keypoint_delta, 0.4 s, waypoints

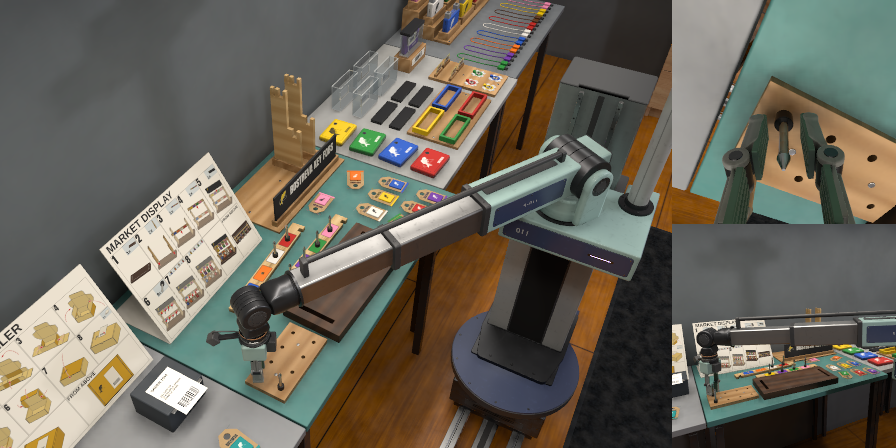R -174 1306 894, 0 100 0, -2 0 100, 26. Base. Camera 2148, 0 68 73, 100 0 0

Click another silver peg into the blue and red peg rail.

R500500500499501526500501474 B500500500
